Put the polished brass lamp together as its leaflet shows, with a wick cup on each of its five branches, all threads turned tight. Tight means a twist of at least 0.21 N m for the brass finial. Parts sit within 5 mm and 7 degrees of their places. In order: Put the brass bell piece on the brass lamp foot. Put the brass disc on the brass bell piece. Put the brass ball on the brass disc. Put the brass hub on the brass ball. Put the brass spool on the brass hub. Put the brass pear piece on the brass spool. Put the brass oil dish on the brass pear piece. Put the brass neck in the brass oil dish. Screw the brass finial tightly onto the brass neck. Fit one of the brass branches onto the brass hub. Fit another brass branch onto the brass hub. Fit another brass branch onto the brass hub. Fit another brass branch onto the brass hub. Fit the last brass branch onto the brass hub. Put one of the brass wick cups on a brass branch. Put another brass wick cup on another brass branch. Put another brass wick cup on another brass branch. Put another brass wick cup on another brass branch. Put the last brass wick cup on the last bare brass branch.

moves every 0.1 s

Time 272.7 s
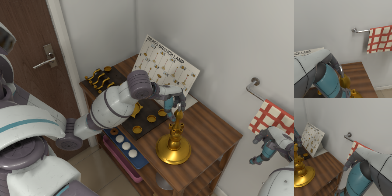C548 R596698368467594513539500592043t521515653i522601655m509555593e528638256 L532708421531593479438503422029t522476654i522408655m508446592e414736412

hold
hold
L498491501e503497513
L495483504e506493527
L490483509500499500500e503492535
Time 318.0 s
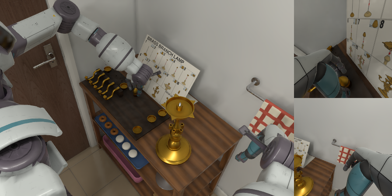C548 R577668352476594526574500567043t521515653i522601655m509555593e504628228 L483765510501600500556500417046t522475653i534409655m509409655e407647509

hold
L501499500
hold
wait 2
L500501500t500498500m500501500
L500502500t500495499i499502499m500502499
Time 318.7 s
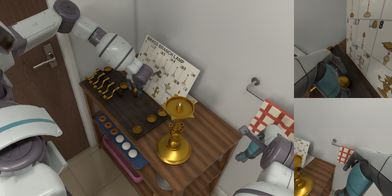C548 R577668352476594526574500567043t521515653i522601655m509555593e504628228 L483765510501600500556500417045t522474653i534409655m509409655e407647509

Lt500498500i500502500m500502500
Lt500496500i500504500m500505500
hold
Lt500497500i500504500m500505500
Lt500497500i500504500m500505500
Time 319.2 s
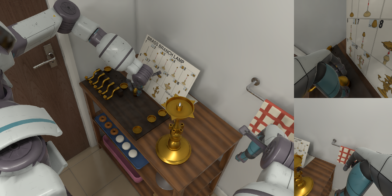C548 R577668352476594526574500567043t521515653i522601655m509555593e504628228 L483765510501600500556500417034t522469653i534414654m509416655e407647509

Lt499497500i500504500m500505500
Lt499497500i500504500m500505500
Lt500496500i500504500m500505500
Lt500496500i500504500m500499500
Lt500501500i500504500
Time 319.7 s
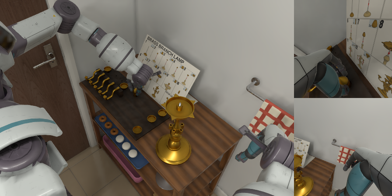C548 R577668352476594526574500567043t521515653i522601655m509555593e504628228 L483765510501600500556500417026t521466653i534420655m509419655e407647509

L500500500t500499500i499500500m500503499
Lt501493498i499502499m500506498
Lt501489498i499504499m500507498
hold
Li500504499
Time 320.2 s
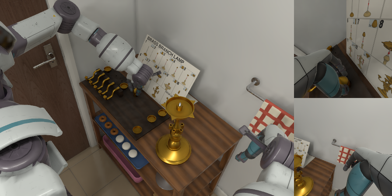C548 R577668352476594526574500567043t521515653i522601655m509555593e504628228 L483765510501600500556500417024t521465653i533421655m509421655e407647509

hold
Lt501490497
hold
Lt501489497
Li499504499m499506498
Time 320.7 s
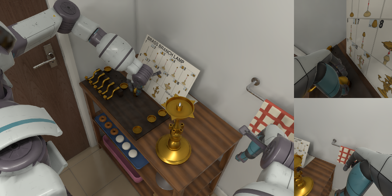C548 R577668352476594526574500567043t521515653i522601655m509555593e504628228 L483765510501600500556500417024t522465653i534421654m509421655e407647509

L500499500
L500494500i499505499
L500489500
L500485499t500488498
L501482497t500488497m500507498
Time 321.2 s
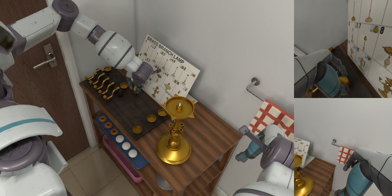C548 R577668352476594526574500567043t521515653i522601655m509555593e504628228 L483760509501600500556500417024t521465653i533421655m508421655e406645510

L505475490500501500500t501487497i499506498e502485500
L510468483500502500500e507481499
L515463475500502501500e511480497
L516461470500502501500m500507497e514482495
L518457469500503500500e514479494
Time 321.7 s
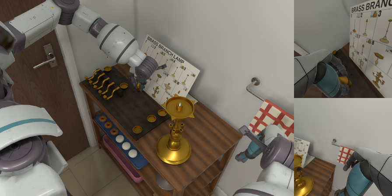C548 R577668352476594526574500567043t521515653i522601655m509555593e504628228 L490742498501600500553500415023t521465653i533421654m509421655e410636509

L517457469500503500500e515478493
L517459468499504501500e516480492
L517459468499504501500e517480491
L518458468500503500500e517479489
L518459467500504500500e518480488
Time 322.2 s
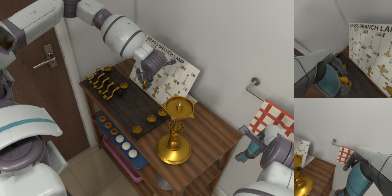C548 R577668352476594526574500567043t521515653i522601655m509555593e504628228 L499719481501600500547500412023t522465653i533421654m509421655e418625505

L519459467500504500500e519476486
L518462466499504501500e523465481
L519462464499505501500e525460477
L520463463500505500500e525456472
L520467461500505500500e524465472
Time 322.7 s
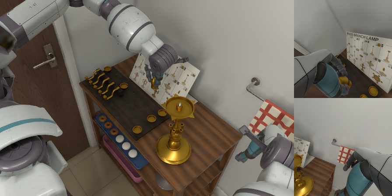C548 R577668352476594526574500567043t521515653i522601655m509555593e504628228 L510700462501600500539500408023t522465653i533421654m509421655e430607494

L521466461500505500500t500487497e523474473
L522470460499505501500e523485475
L523472460499505500500e523487474
L524473458500505500500e523488471
L523475457500505500500e524490469
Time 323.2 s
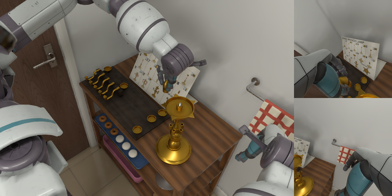C548 R577668353476594526574500567043t521515653i522601655m509555593e504628228 L522684440500600500531500405024t521465653i533421654m509421654e442597480

L524477456500505500500e524498471
L523481457499504500500e523503473
L521485463499503500500e520506476
L517488471500503499500e517514483
L511499481e512517491
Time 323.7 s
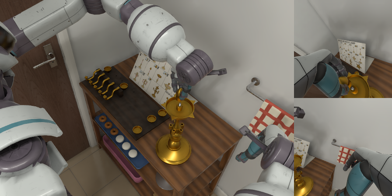C548 R577668352476594526574500567043t521515653i522601655m509555593e504628228 L533676420500600499524499403024t521465653i533421654m509421654e454599466

L505506490
L502504497
hold
hold
L500500500500501500500
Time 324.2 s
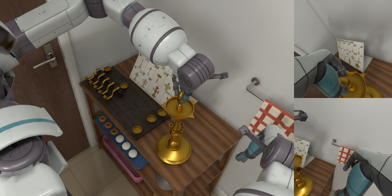C548 R577668352476594526574500567043t521515653i522601655m509555593e504628228 L534677419501600499524499403024t521465653i533421654m509421654e456602465

L500500500
hold
hold
L499501500
L499504500
L499506501
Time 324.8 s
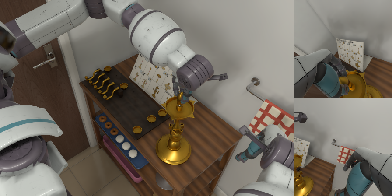C548 R577668352476594526574500567043t521515653i522601655m509555593e504628228 L533679419500600499523499403024t521465653i533421654m509421654e456602465

L499505501
L500505501
L500505500e501510502
L500505500e501512503
L500504500
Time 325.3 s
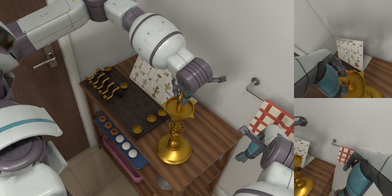C548 R577668352476594526574500567043t521515653i522601655m509555593e504628228 L533681419500600499523499403023t521465653i533421654m509421654e456606466

hold
hold
hold
L500501499500512500500e495493505
L500501499500526500500t499488497i500505499e488475507
L499501500500538500500e480470515
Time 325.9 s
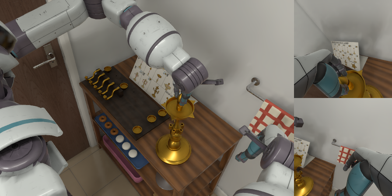C548 R577668352476594526574500567043t521515653i522601655m509555593e504628228 L533681419500600499506499400023t521464653i533421654m509421654e454602468

L499501500500546500500
L499501500500550500500
L499501501500551499500
L499501501499551499500t501490497i499504499m500507498
L498501501499550500500e461510541
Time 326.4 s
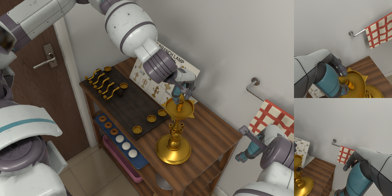C548 R577668352476594526574500567043t521515653i522601655m509555593e504628228 L533681419500600501426500433023t520464653i534421654m509421655e438598484

L499501501499549500500e462511537
L499501501498548500500
L499501501498544500500e470512526
L499501501498539499500
L499500501498535499500
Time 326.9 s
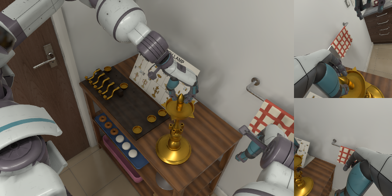C548 R577668352476594526574500567043t521515653i522601655m509555593e504628228 L533681420500600501400500510023t521464653i534421655m509421655e423602498

L500501501498532500500
L500501501499531500500
L500500501499531501500
L500500500499532501500e504549506
L500500501499533501500e509557502
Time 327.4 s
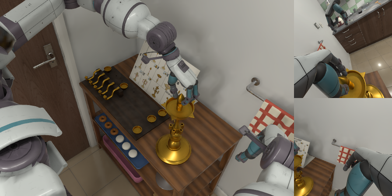C548 R577668352476594526574500567043t521515653i522601655m509555593e504628228 L533681420501600501422500563024t521465653i534421655m509421655e421617502

L500501501499534501500
L501501501500538501500
L501501501500542501500e527524481
L501501500500545501500
L501501500500548501500e538511468
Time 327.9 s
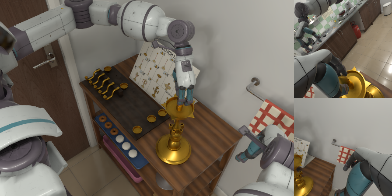C548 R577668352476594526574500567043t521515653i522601655m509555593e504628228 L533682420502600500484501599023t522464653i534420655m509421655e433634495

L501501500501550502500
L501501500501550502500e542491459
L501501500501550501500
L500501500502551501500e536482457
L500501500502546501500e531470460
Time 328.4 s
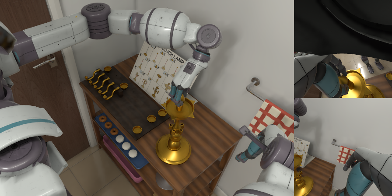C548 R577668352476594526574500567043t521515653i522601655m509555593e504628228 L533682420502600498569501573023t521464652i534421654m509421655e452632476

L501500499503538501500e523472468
L500500500502526501500
L500500500502512501500
hold
hold
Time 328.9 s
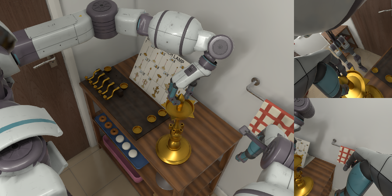C548 R577668352476594526574500567043t521515653i522601655m509555593e504628228 L533682420501600499591500540023t522464652i534421655m509421655e459625467

Lt498490498
L500501501t499495499i500502499m500503499
Lt501500500i500499500m500501500
Lt501500500m500499500
Lt500501500i500499500
Lt500501500i500499500m500499500
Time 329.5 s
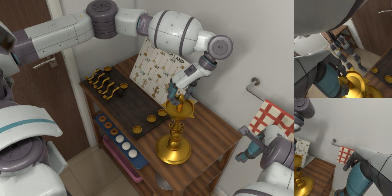C548 R577668352476594526574500567043t521515653i522601655m509555593e504628228 L533682420500600500591500541026t522466653i534419655m509419655e459625467

Lt500501500i500498500m500499500
Lt500505500i500495500m500495500
Lt500506500i500494500m500492499
hold
Lt500501500m500498500
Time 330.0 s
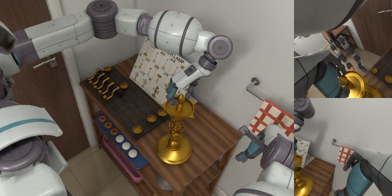C548 R577668352476594526574500567043t521515653i522601655m509555593e504628228 L533682420500600500591500541039t521472653i534413655m509412654e459625467

L500500499500493499500e496497505
L499500499502479496500m500501500
L498499500505464493500e477495531
L497500500507451491500e469491539
L498499499509446492500
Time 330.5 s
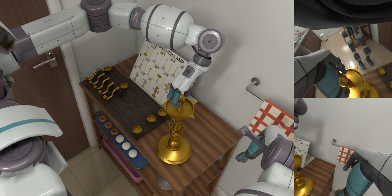C548 R577668352476594526574500567043t521515653i522601655m509555593e504628228 L534682420507599510562488578039t522471653i534412655m509412654e450622477

L499499497509447494500e472479529
L501500496509449496500
L503499496510450498500e484467510
L503499497510451500500t500501500e490462501
L503499498509451502500
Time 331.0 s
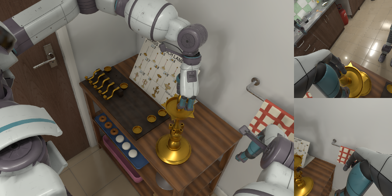C548 R577668352476594526574500567043t521515653i522601655m509555593e504628228 L534682419490594531475467591039t522471653i534412655m509412654e441607484

L503501499509451503500e501463486
L504500501507449504500e502462482
L504499502504447503500e500465484
L503501504502446502500e497470488
L502500505501446501500e495470489
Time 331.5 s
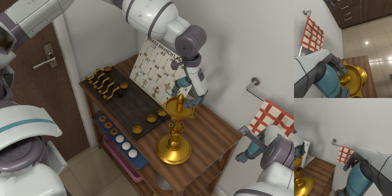C548 R577668352476594526574500567043t521515653i522601655m509555593e504628228 L534682419457589514416455530040t521472653i534412655m509412654e442589476

L501499506500447499500e494469488
L499500505500448499500e494469486
L498499504501448499500e495469483
L498499503501447500500e497472481
L497500503500446500500e498472478
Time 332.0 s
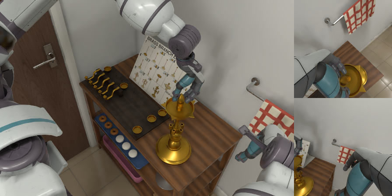C548 R577668352476594526574500567043t521515653i522601655m509555593e504628228 L534682419464589472429454447040t521472653i534412655m509412654e440574469

L497500503500444500500
L496501502501443500500e501476474
L496500502501446500500e503483478
L496499500501450500500e502493489
L495501499500455501500t500497500i499502500m500503500e505509503
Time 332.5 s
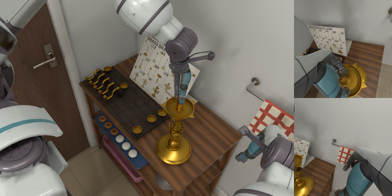C548 R577668352476594526574500567043t521515653i522601655m509555593e504628228 L533682420505589454506454412040t521472653i534412655m509412654e440564459

L497500498500461501500t500498500i499501500m500501500e504519515
L498501500500472501500t500494499i499503499m500503499e503519516
L499502500500487501500t500499500i500502500m500502500
Lt500497500i500504500m500504500
Lt500503501m500504501
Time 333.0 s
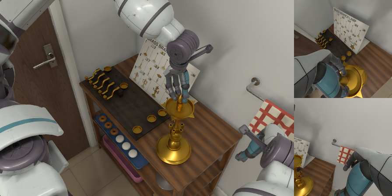C548 R577668353476594526574500567043t521515653i522601655m509555593e504628228 L533682420523589460542454422032t522468653i533416654m509416654e441569463

Li500504500m500504500
L500500500i500504500m500505500
Lt500496500i500501500m500502499
Lt500491498i500502499m500503498
Lt501488498i500503499m500504498
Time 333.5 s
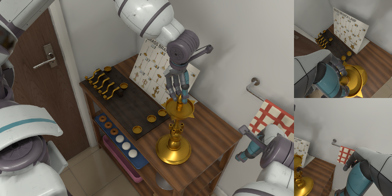C548 R577668353476594526574500567043t521515653i522601655m509555593e504628228 L533682420522589459542454422027t521467653i533419654m509420654e441570463

Lt501492498
L501500500500507500500t500495499e498505507
L502500501500521500500i499504499m500505499e499521520
L504500501500536500500t500495499
L505501501500549500500t500494499i499506499m500506498
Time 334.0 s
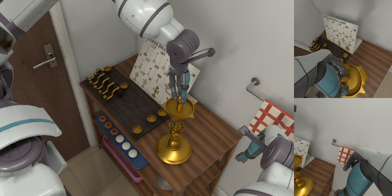C548 R577668352476594526574500567043t521515653i522601655m509555593e504627228 L533682420509589455518454413025t522465652i533419654m509420654e440576469

L505500500500555499500t500492498e495517519
L505500498499555499500e496517517
L505500497499555499500t500490498i499506499m499506498e498519515
L504500496500555499500e499520513
L503500496500554499500e501523512
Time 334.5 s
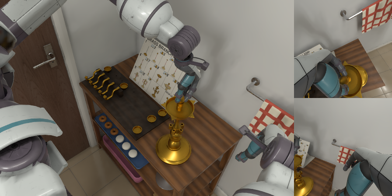C548 R577668352476594526574500567043t521515653i522601655m509555593e504628228 L534682420467589469435455439024t521464653i533420655m508421654e439586477

L502500496499553500500e502524511
L501500495499552500500e503523509
L500500495499552500500e504523506
L499500495500552500500e505523504
L498500495500552500500e506523503
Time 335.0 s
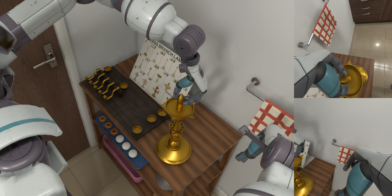C548 R577667352476594526574500567043t521515653i522601655m509555593e504627228 L534682419456589510413455519024t522465653i533420655m508421654e442598481

L497501496499552500500e507523502
L497500496499553501500e507522500
L496500497500554501500e508520498
L495500498500555501500e507519498
L494500499500557501500e507517497
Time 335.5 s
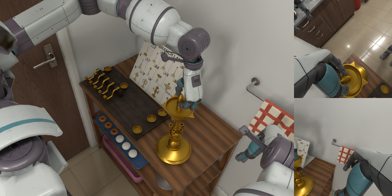C548 R577668352476594526574500567043t521515653i522601655m509555593e504628228 L534682419485590542468455584024t522465653i533420655m508421654e445609481

L494500500500557501500e506514497
L494500501501557501500e505511497
L495500502501557500500e504509497
L496500503501558501500e502507499
L496500504501552501500e501504499
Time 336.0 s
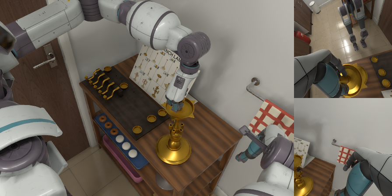C548 R577668352476594526574500567043t521515653i522601655m509555593e504628228 L533682419531589534558454568024t522465653i533420655m508421654e447615481

L498500504501542501500e500502500
L499500503501527501500
hold
L500500500500502500500
L500500500500500500500
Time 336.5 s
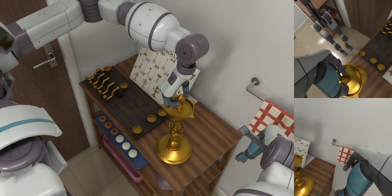C548 R577668352476594526574500567043t521515653i522601655m509555593e504628228 L533682419542589518581455538024t522465653i533420655m508421654e446616481

Lt500491498
Lt500496499i500503499m500503499
Lt501500500i500499500m500499500
Lt500501500
Li500499500m500499500
Lt500501500i500499500m500499500
Lt500501500i500498500m500498500
Lt500505500i500494500m500493500
Lt500506500i500494500m500491500
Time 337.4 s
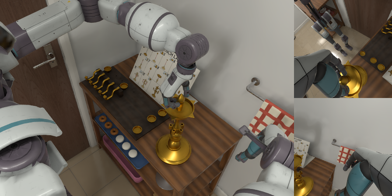C548 R577668352476594526574500567043t521515653i522601655m509555593e504628228 L533682419542589518581455538031t522468653i533416655m508417654e446616481

Lt500504500m501495500
Lt500501500
L501500500500492500500
L501500499500479500500
L502500497500465500500e501496498
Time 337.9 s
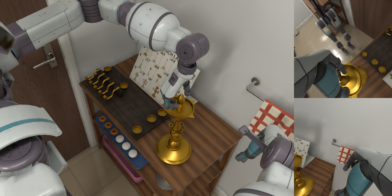C548 R577668352476594526574500567043t521515653i522601655m509555593e504628228 L533682420538589524575455549040t521472653i534412655m509412654e447616481

L503500496500454500500
L504499497500448500500e500492499
L505500498500446500500e498491501
L505499500500446499500e496490503
L505500501499446499500e494489504
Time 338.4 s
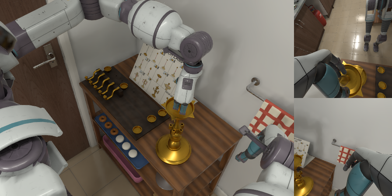C548 R577668352476594526574500567043t521515653i522601655m509555593e504628228 L533682419502589546506454589040t521472653i534412655m509412654e447612480

L505499501499446499500e492486504
L504500502499446499500e492484504
L504500503500446499500e491483505
L504500504500446499500e491481504
L503499505500446498500e490478503
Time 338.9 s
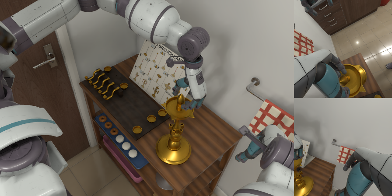C548 R577668352476594526574500567043t521515653i522601655m509555593e504628228 L534682419462589527429454553040t521472653i534412655m509412654e444603481

L502499505500446498500e490476501
L500500505500446499500e492477499
L500500505500447499500e493476497
L499500505500447499500e494476495
L498499505500446499500e495476493
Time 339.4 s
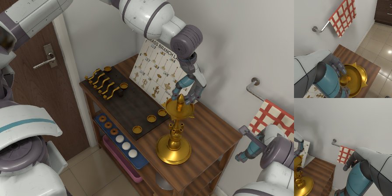C548 R577668352476594526574500567043t521515653i522601655m509555593e504628228 L534682420458589483417454469040t521472653i534412655m509412654e440591480

L497499504500446500500e497477490
L496500503501446500500i500502500e500479488
L497500502501452500500t500499500e501481487
L497501501501461500500t500496499i500503499m500502499
L499498501501474500500t500499500i500503500m500502500
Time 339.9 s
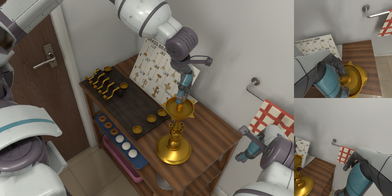C548 R577668352476594526574500567043t521515653i522601655m509555593e504628228 L534682420488589456473454415037t522471653i533414655m509412654e439580475

Lt500496500i500505500m500505500
L500501500500498501500
Lt500497500i500506500m500505500
Lt500497500i500506500m500505500
Lt500497500i500501499m500505500
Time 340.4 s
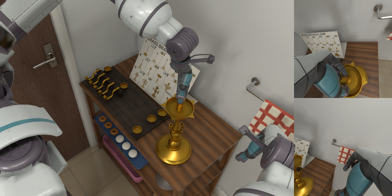C548 R577668352476594526574500567043t521515653i522601655m509555593e504628228 L534682420491589455482454413026t522467653i534421655m509420654e439580474

Lt500502500i500500499m500505500
Lt500498499i500505499m500501499
Lt500493499i499507499m500502499
Lt501489498i499508499m499504498
L501499499500509500500t501489498i499508498m499505498
L502500499500523500500t501489498i499509498m500506498e499506505
L503500498500537500500
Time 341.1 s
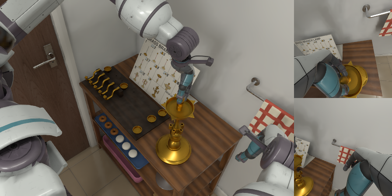C548 R577668352476594526574500567043t521515653i522601655m509555593e504628228 L534682420481589458463454419024t522465653i535421655m509421654e439581475

L504500497500547500500e499516511
L503500496499553500500e500520512
L502500495499554499500e500521512
L501500495499553499500e502523510
L500500495499552500500e504524508
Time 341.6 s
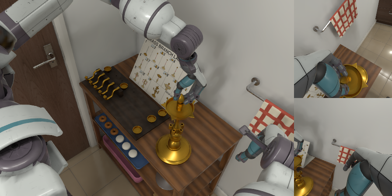C548 R577668352476594526574500567043t521515653i522601655m509555593e504628228 L534682420456589492412455484024t522465653i535421655m509421654e440591480

L499500495499552500500e505524506
L498500495499552500500e506524504
L497500495500552500500e506523502
L496500496500553500500e507523501
L495500497500554501500t500491498m500504499e507522500
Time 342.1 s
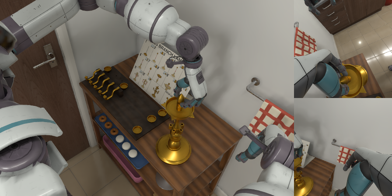C548 R577668352476594526574500567043t521515653i522601655m509555593e504628228 L534682419469589532437455563023t522465653i535421655m509421654e443603481

L495500498500555501500t500490497e507520498
L494500499500555501500i498509497e507517497
L494500500500555501500t501490497m499505498e506515497
L494500501500556501500e506514497
L495500502501557501500t502490498e505510497
